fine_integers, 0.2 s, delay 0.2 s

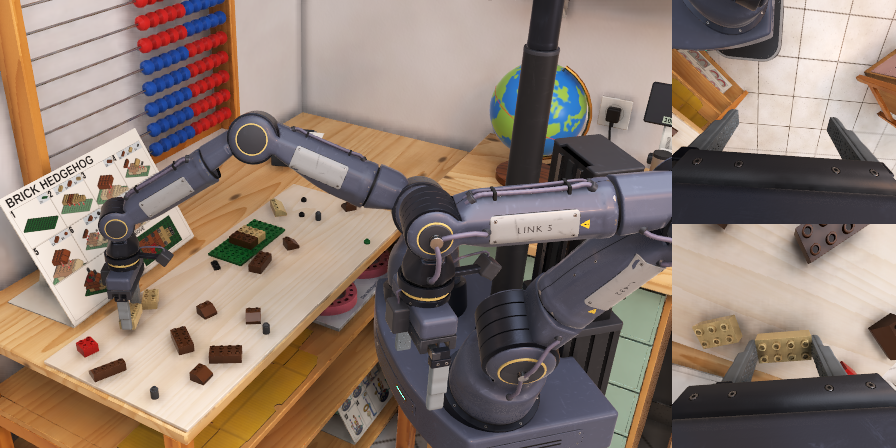R 618 -363 41, 0 0 -100, 28 96 0, 62. L 242 270 337, 0 0 -100, 0 100 0, 110. Base. Camera 564 1016 1021, -23 -83 -50, -97 26 1
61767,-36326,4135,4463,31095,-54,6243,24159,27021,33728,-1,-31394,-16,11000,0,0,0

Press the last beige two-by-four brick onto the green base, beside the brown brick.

57840,-39939,7807,1876,31338,-64,5255,24163,27022,33724,-1,-31406,-12,11000,4,-3,5
